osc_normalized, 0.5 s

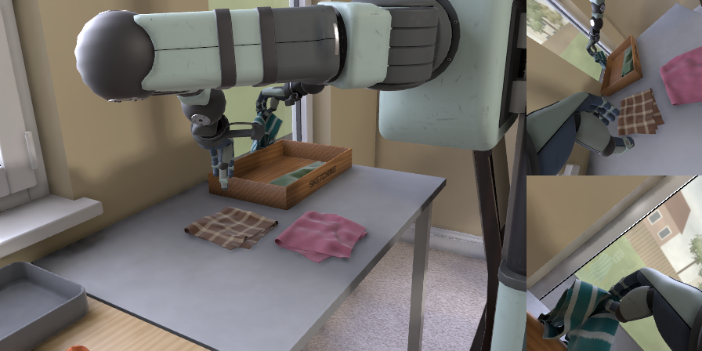R 713 -444 903, 49 -1 -87, 87 1 49, 0, tips 12 36 102, 16 49 105, 3 48 105, -11 43 102. L 428 94 912, 5 -8 -100, -54 84 -9, 40, tips 12 -13 104, 18 -66 105, 3 -65 106, -10 -66 102. Base. Camera -142 781 1223, 54 -77 -33, -83 -56 -4

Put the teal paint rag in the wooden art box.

[-0.270, 0.023, -0.155, 0.000, 0.000, 0.000, 1.00, 0.000, 0.000, 0.000, 0.000, 0.000, 0.000, 0.000, 0.000, 0.000, 0.000, 0.000, 0.000, 0.000, 0.000, 0.000, 0.000, 0.000, 0.000, 0.01, 0.000, 0.000, 0.000, 0.000, 0.000, 0.000, 0.000, 0.000, 0.000, 0.000, 0.000, 0.000, 0.000, 0.000, 0.000]
